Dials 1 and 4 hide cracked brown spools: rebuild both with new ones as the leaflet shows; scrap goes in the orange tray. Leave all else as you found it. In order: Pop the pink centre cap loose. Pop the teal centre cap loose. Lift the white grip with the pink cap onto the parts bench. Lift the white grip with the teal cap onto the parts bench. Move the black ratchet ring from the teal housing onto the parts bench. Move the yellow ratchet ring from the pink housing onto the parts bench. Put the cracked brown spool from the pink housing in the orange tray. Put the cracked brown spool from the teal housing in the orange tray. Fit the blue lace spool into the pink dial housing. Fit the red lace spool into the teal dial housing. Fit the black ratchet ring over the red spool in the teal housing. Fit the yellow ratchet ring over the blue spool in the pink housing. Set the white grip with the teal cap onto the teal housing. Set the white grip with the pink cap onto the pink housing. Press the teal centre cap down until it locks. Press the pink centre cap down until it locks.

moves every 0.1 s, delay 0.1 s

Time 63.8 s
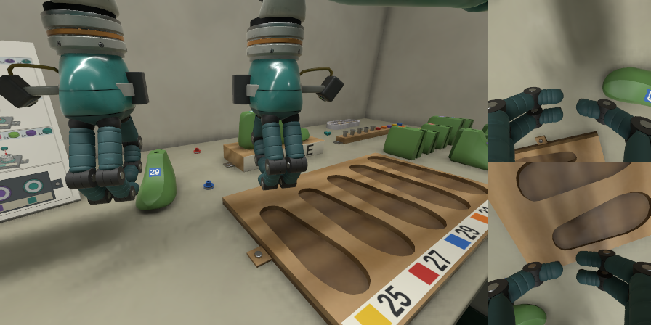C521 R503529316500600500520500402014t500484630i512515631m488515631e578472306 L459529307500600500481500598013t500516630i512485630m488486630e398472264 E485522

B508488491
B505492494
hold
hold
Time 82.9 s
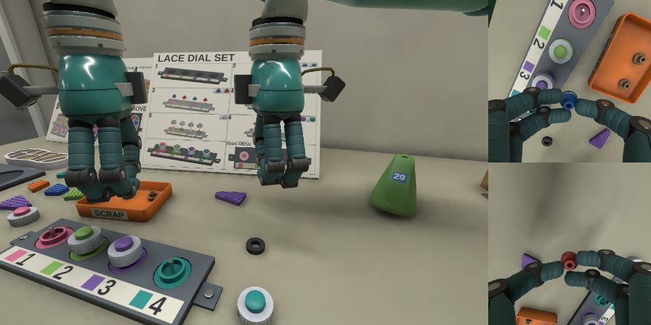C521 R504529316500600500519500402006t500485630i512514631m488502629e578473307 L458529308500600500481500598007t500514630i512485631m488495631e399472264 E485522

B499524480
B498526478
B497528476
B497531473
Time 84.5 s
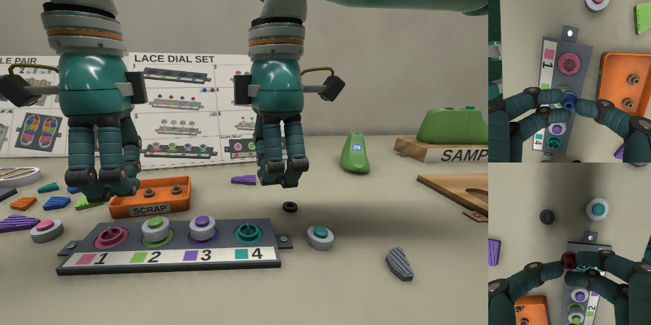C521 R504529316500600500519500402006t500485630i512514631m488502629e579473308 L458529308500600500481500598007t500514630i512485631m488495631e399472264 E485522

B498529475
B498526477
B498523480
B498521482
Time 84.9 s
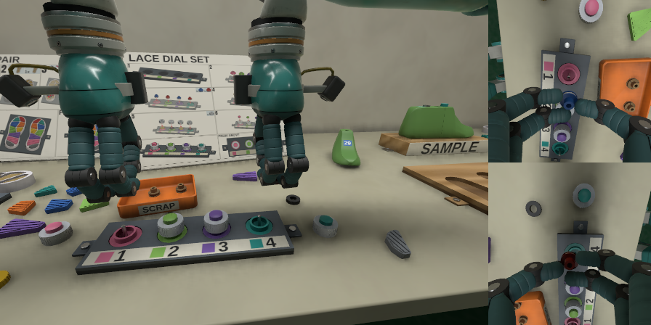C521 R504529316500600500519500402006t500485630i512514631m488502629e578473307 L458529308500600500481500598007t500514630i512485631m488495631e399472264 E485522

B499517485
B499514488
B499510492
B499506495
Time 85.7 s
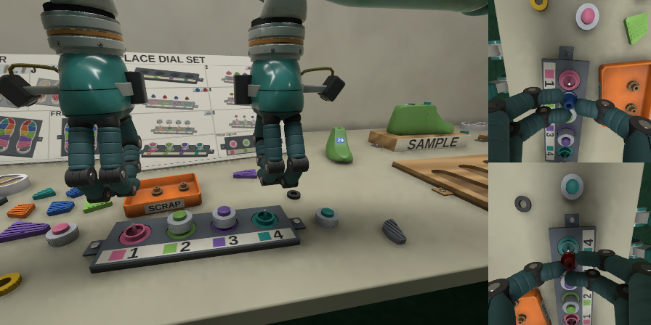C521 R504529316500600500519500402006t500485630i512514631m488502629e578473306 L458529308500600500481500598007t500514630i512485631m488495631e398472264 E485522

R495517501500502500500 L499502500500513498500
R496513501 L499504500501516498500
L500504500501516498500
R500500500 L500504500500516498500
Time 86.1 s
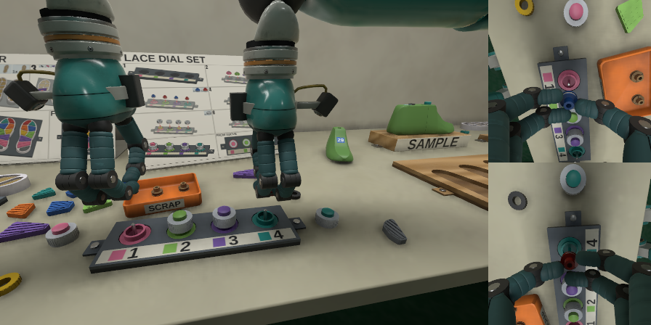C521 R502533316500600500517500401006t500485630i512514631m488502629e577476306 L458530308503600500500500600007t500514630i512485631m488495631e397473264 E485522

L500504500500516498500
L499504500501516498500
L499504500501515498500
L500505500501515498500
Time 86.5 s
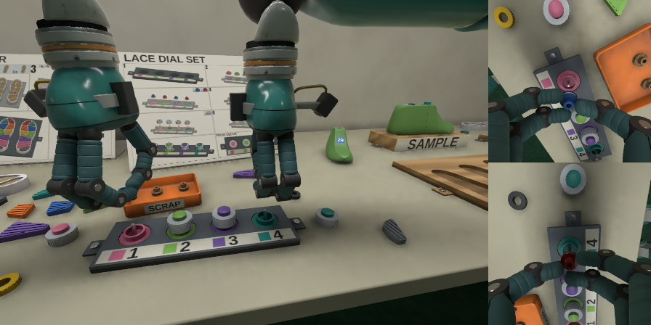C521 R502534316500600500517500401006t500485630i512514631m488502629e577476306 L458532308506600500524499597007t500514630i512485631m488495631e396474263 E485522

L500504500500516498500
L500504500500516498500
L500503500501515498500
L499502500501509499500
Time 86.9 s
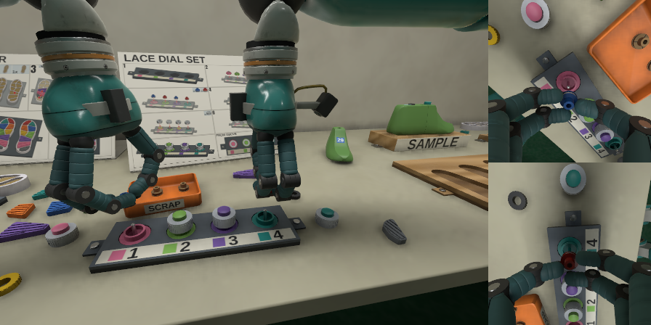C521 R502534316500600500517500401006t500485630i512514631m488502629e577476306 L458533308509600498547497588007t500514630i512485631m488495631e395475262 E485522

hold
hold
hold
R498510500 L502510500498500499500
R497519499 L503519500
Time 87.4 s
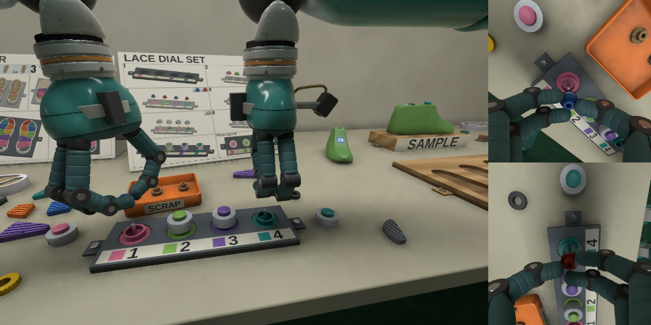C521 R502534316500600500517500401006t500485630i512514631m488502629e577476307 L458534308509600499551497586007t500514630i512485631m488495631e395476262 E485522

R498518499 L503518499498500499500
R499510500 L501510500
R500508500 L500508500
R500509500 L500509500
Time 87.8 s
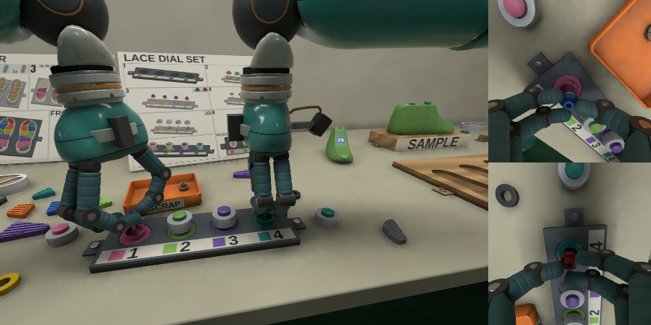C521 R501540316500600500517500401006t500485630i512514631m488502629e576479306 L459540308511599496551498586007t500514630i512485631m488495631e396479262 E485522

R500509500 L500509500
R501508500 L501508500
R501505500 L501505500
hold
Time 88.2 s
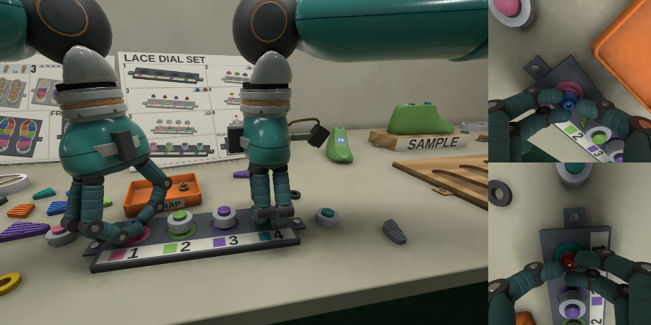C521 R501544316500600500517500401006t500485630i512514631m488502629e576481306 L459544308511599496551498586007t500514630i512485630m488495631e397481262 E485522

R500501500500500499500
hold
hold
L500500500
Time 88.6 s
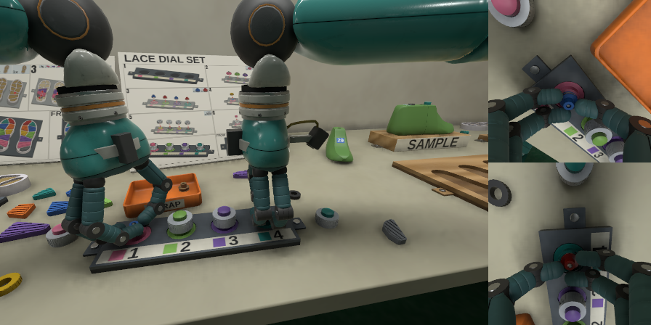C521 R501544316501600500517500401006t500485630i512515631m488502629e575482306 L459544308511599496551498586007t500514630i512485630m488495631e397482262 E485522

hold
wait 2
Rt500503499i500494497 Lt500496498i500507497
Rt500501500i500497499 Lt500498499i500503499
Rt500499500i500501500 Lt500501500i500499500
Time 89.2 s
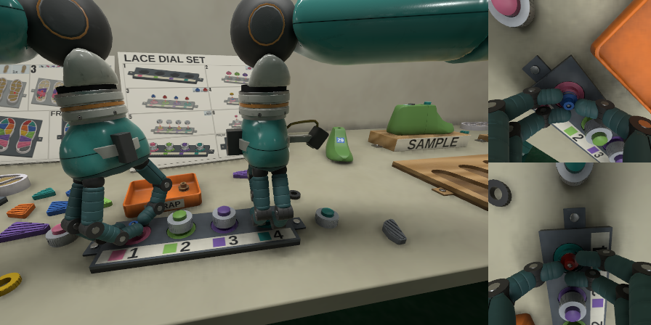C521 R501544316501600500517500401006t500485630i512515631m488502629e575482306 L459544308511599496551498586007t500514630i512485630m488495631e397481262 E485522

Rt500498500i500502500m500502500 Lt500502500i500498500m500498500
Rt500496500i500504500m500504500 Lt500504500i500496500m500496500
Rt500495500i500505500m500505500 Lt500505500i500495500m500495500
Rt500490502i500510500m500516501 Lt500507500i500491500m500486500
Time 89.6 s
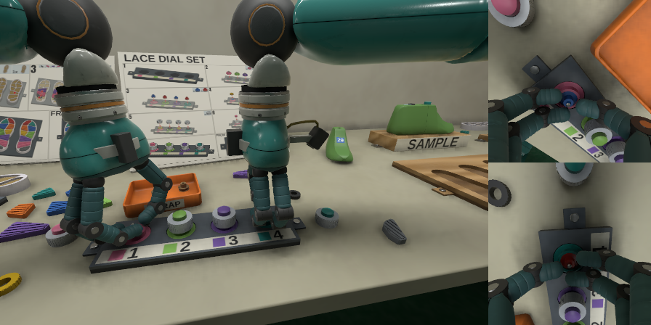C521 R501544316501600500517500401008t500484629i512516631m488503629e575482306 L459544308511599496551498586011t500516630i512483630m488493631e396481262 E485522

R500500500t500490502i500510500m500516501 Lt500505500i500494500
Rt500495500i500505500m500512501 Li500499501
Rt500501499i500498500m500506501
R500499500t500502499i500497500m500504501 L500499500t500501500i500502500m500497500
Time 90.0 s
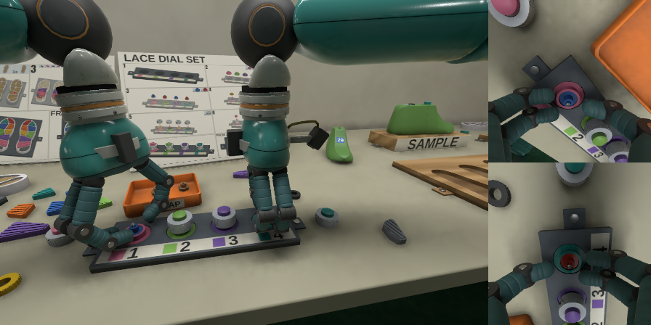C521 R502544316501600500517500401031t500474631i512525631m488518630e575482306 L459544308511599496551498586027t500522630i512476630m488481631e396481262 E485522

R501490501i500499500m500503501 L498490499500500501500t500502500i500500499
R502479503 L495477496501500502500t500501500i500499500m500498500
R510478514 L482477488501500503500i500499500
R520484526500500501500m500501500 L466485478501500504500
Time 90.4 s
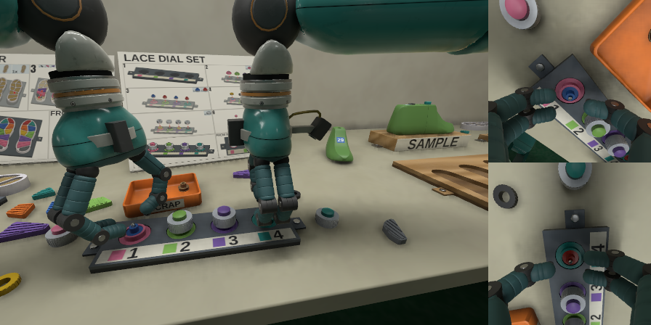C521 R502540317501600500517500401029t500476630i512523631m488522631e576479306 L458539307509600497551498586029t500524630i512478630m488478631e395479261 E485522

R525492533 L457494473501500504500
R526497535 L456498472501500503500
R524500532 L461500475501500503500
R520500526 L468500480501500504500
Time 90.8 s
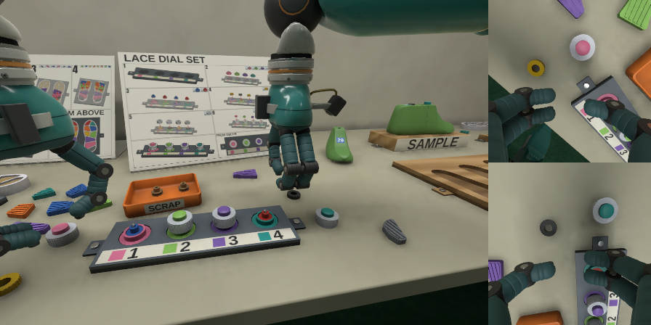C521 R512535330500600500517500401030t500476630i512523631m488523631e582476305 L441535296504600499551499586030t500524630i512477631m488477631e382474249 E485522

R512500515 L480501488
R505500505
R501500501 L499500499
hold
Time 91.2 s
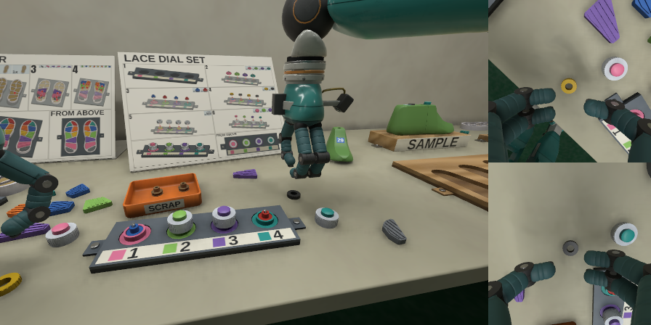C521 R517535337500600500517500401030t500476630i512523631m488523631e585475304 L432535290500600500551500586030t500524630i512477631m488477631e376472242 E485522

R500501500 L500501500
R500510499 L500510500
R500521499 L501521500
R500527499 L501527500
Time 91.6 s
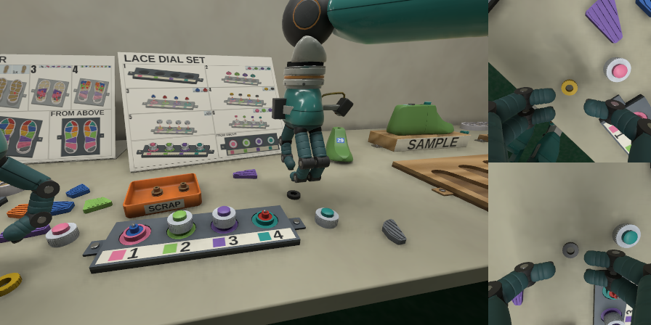C521 R518538337500600500517500401030t500476630i512523631m488523631e585476304 L432538290500600499551500586030t500524630i512477631m488477631e376473242 E485522

R500526499 L500526500
R500519499 L500520500
R500512500 L500511500
L500505500
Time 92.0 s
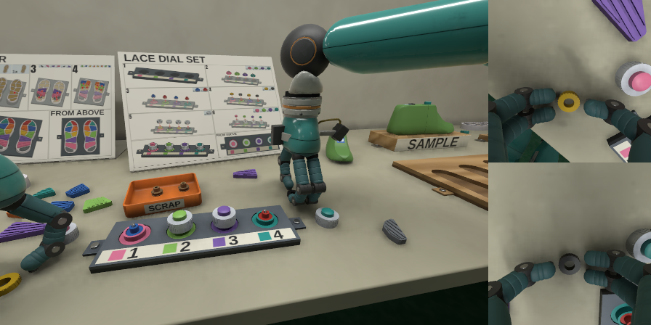C521 R518548337500600500517500401030t500476630i512523631m488523631e584481303 L432548290500600499551500586030t500524630i512477631m488477631e377479242 E485522

R500502500 L500502500
hold
Rt500505500i500495500m500495500 Lt500495500i500505500m500505500
hold
Ri500495500 Lt500495500
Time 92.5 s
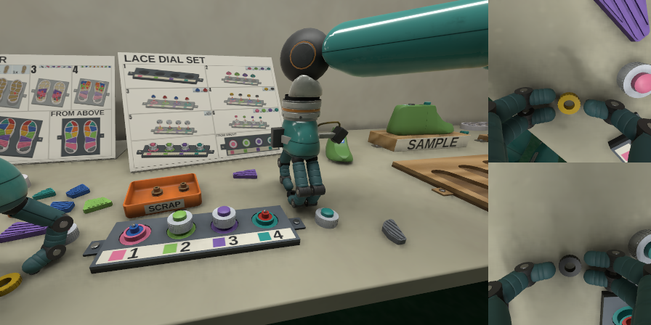C521 R517548337500600500517500401028t500477629i512522630m488522630e584482303 L432549290500600500551500586028t500523629i512478630m488478630e377479242 E485522

Rt500503500i500495500m500496500 Li500504500m500505500
Rm500496501 Lt500498500i500504500
Rt500502501i500496501m500496501 Lt500498500i500504500m500504500
Rt500498500i500501500m500496500 Lt500500501i500504501m500504501
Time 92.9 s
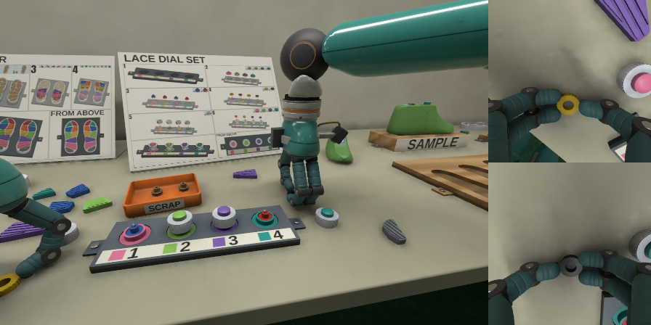C521 R517548337500600500517500401018t500482629i512516630m488516630e584482303 L432549290500600500551500586017t500518629i512484630m488484630e377479242 E485522

Rt500500499i500499500m500500499 Lt500501500i500499500m500500501
Rt500502499i500498499m500499499 Lt500499499i500501500m500500499
Rt500505498i500497498m500498499 Lt500496498i500502499m500502499
Lt500495498i500503499m500503499
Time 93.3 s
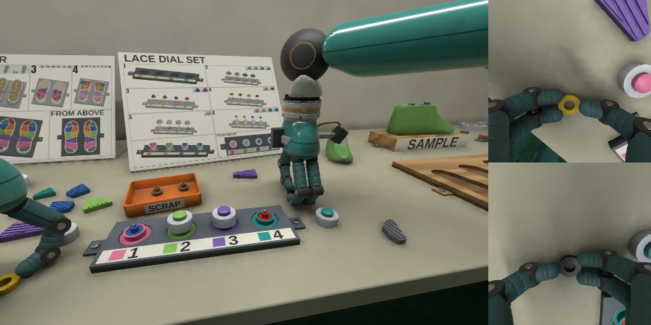C521 R518548337500600500517500401017t500481629i512516630m488515630e584482303 L432548290500600500551500586016t500518629i512485630m488486630e377479242 E485522

Rt500505498i500496499m500497499 Lm500503499
Li500504499m500504499
hold
Rm500496499 Lt500495498
R500499500 L500499500
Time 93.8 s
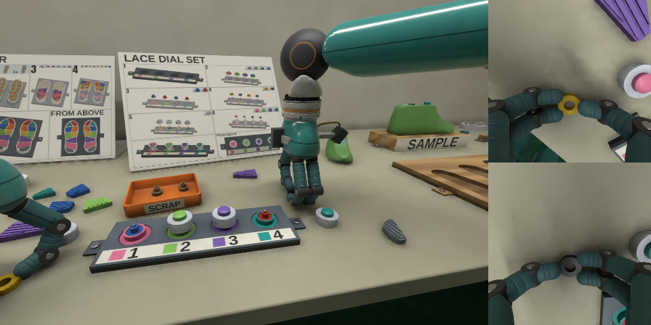C521 R518548337500600500517500401016t500482629i512516630m488515630e584482303 L432549290500600500551500586015t500517629i512485630m488486630e377479242 E485522

R500495500 L500493500
R500486500 L500483501
R500475500t500503499m500497499 L502470502
R496470495 L510467506
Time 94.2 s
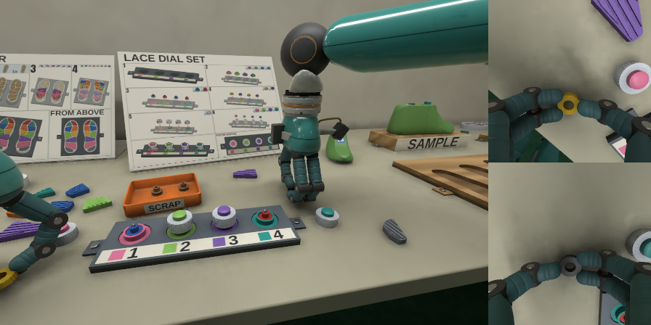C521 R518545337500600500517500401016t500482629i512515631m488515630e585480303 L432545290500600500551500586014t500517629i512485631m488485631e376477242 E485522

R487474483e496485503 L525475516e518489525
R479481472 L538486525
R474491466 L543494529
R474498465 L542500528
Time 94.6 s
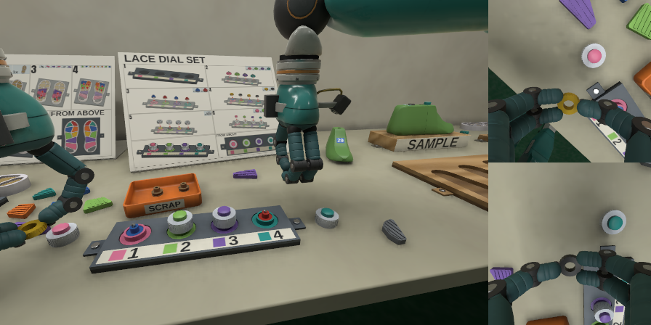C521 R512534330500600501517501401016t500482629i512515631m488514630e583475305 L442534297500600500551500586014t500517629i512485631m488485631e383473251 E485522

R478499470 L536501524t500496499i500505497m500505497
R484499478 L527500517
R491500489 L513500508
L503500502
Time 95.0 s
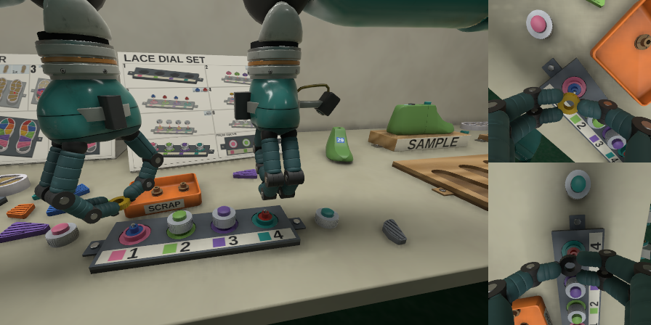C521 R503533317500600500517500401016t500482629i512515631m488514630e577476306 L457534307500600499551501586014t500517629i512485630m488486631e397475264 E485522

hold
hold
R501511500 L500511500
R501521500 L500520500499500500500
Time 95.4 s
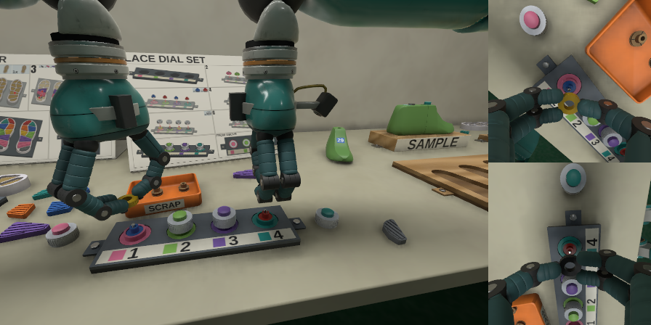C521 R502533316500600500517500401016t500482629i512515631m488514630e577476306 L458534308500600500551500586014t500517629i512485630m488486631e398475264 E485522

R500521500 L500520500
R500514500 L500513500
R500510499 L500510500
R500507500 L500508500
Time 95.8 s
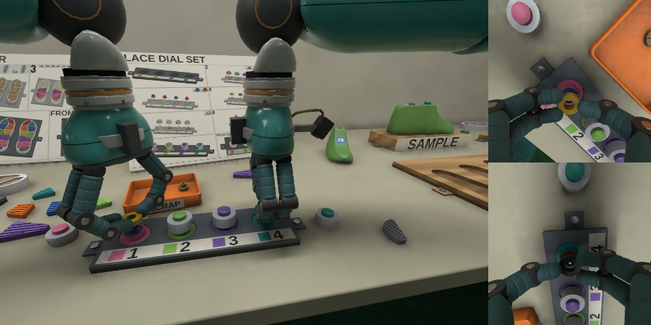C521 R502541316500600500517500401016t500482629i512515631m488514630e577480306 L458541308500600499551501586014t500517629i512485630m488486631e399479264 E485522

R500504500 L500505500
R500502500
hold
hold
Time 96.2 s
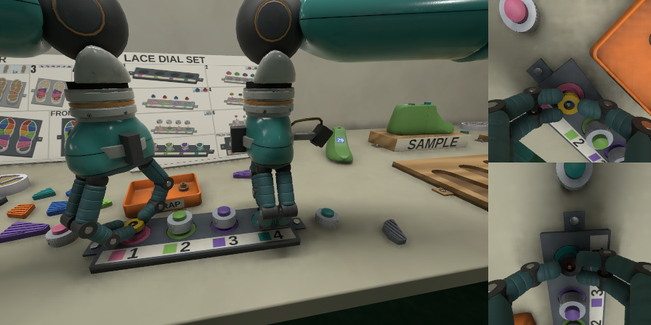C521 R502543316500600500517500401016t500482629i512515631m488514630e576481306 L458543308500600499551501586014t500517629i512485630m488486631e399480264 E485522

R500501500 L500501500
R500503500t500502500i500497499m500498499 L500503500t500497499i500504498m500504498
Rt500501500i500499500m500499500 Lt500499499i500501499m500501499
Rt500499500i500501500m500501500 Lt500501500i500499500m500499500
Rt500498500i500502500m500502500 Lt500502500i500498500m500498500
